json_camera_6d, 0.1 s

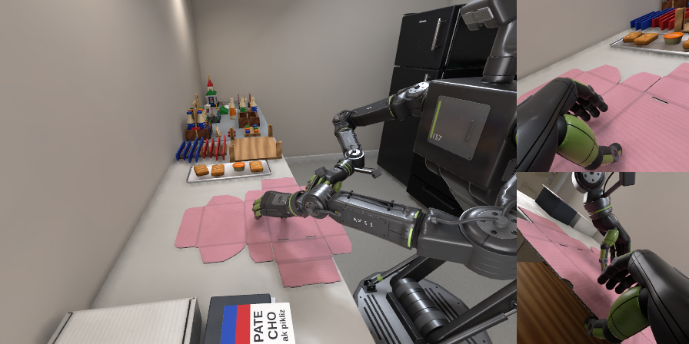R 208 103 818, -44 90 2, -65 -31 -69, 49, tips 16 14 124, 21 78 125, 4 78 125, -12 79 122, -27 81 109. L 46 124 758, -4 54 84, 91 37 -19, 48, tips 17 -16 124, 21 -80 126, 4 -79 125, -12 -80 122, -27 -82 109. Base. Camera 1312, -5 -90 -44
{"right": {"position": [0.208, 0.103, 0.818], "rotation": [0.614, 0.317, -0.723, -0.654, -0.309, -0.691], "gripper": 0.049, "thumb": [0.016, 0.014, 0.124], "index": [0.021, 0.078, 0.125], "middle": [0.004, 0.078, 0.125], "ring": [-0.012, 0.079, 0.122], "little": [-0.027, 0.081, 0.109]}, "left": {"position": [0.046, 0.124, 0.758], "rotation": [0.410, -0.755, 0.512, 0.911, 0.366, -0.190], "gripper": 0.048, "thumb": [0.017, -0.016, 0.124], "index": [0.021, -0.080, 0.126], "middle": [0.004, -0.079, 0.125], "ring": [-0.012, -0.080, 0.122], "little": [-0.027, -0.082, 0.109]}, "base": [0.000, 0.000, 0.000]}

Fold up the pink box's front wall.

{"right": {"position": [0.205, 0.104, 0.819], "rotation": [0.614, 0.317, -0.722, -0.654, -0.308, -0.691], "gripper": 0.047, "thumb": [0.014, 0.016, 0.125], "index": [0.021, 0.078, 0.125], "middle": [0.004, 0.078, 0.125], "ring": [-0.012, 0.079, 0.122], "little": [-0.027, 0.081, 0.109]}, "left": {"position": [0.048, 0.136, 0.765], "rotation": [0.411, -0.750, 0.518, 0.910, 0.367, -0.191], "gripper": 0.056, "thumb": [0.007, -0.008, 0.124], "index": [0.021, -0.079, 0.126], "middle": [0.003, -0.079, 0.126], "ring": [-0.012, -0.080, 0.122], "little": [-0.027, -0.082, 0.109]}, "base": [0.000, 0.000, 0.000]}
